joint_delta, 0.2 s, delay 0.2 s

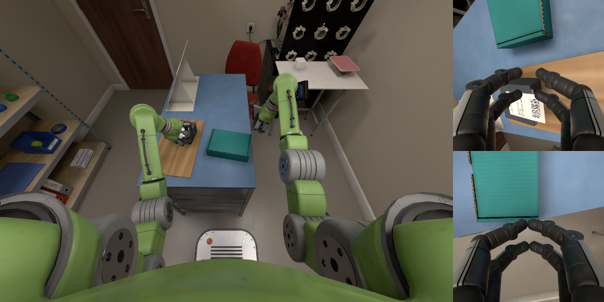R joints 2 15 74 16 60 -128 58, 610 -151 993, 5 25 -97, 98 -19 0, 0, tips 18 -8 144, 18 7 144, -18 8 144, -18 -7 144. L joints 11 -17 68 70 67 -124 16, 559 188 997, 39 -32 -86, -80 34 -49, 18, tips 18 17 146, 18 -17 145, -18 -17 145, -18 18 145. Torso joints 737. Base. Head 0 57. Camera 103 0 1570, 54 0 -84, 0 -100 0

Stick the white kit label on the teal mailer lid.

R500500498501499502499512t500494502i500507503m500506503r500493503 L700527437476694508228506t500503501i500497501m500496501r500502501 B500500500
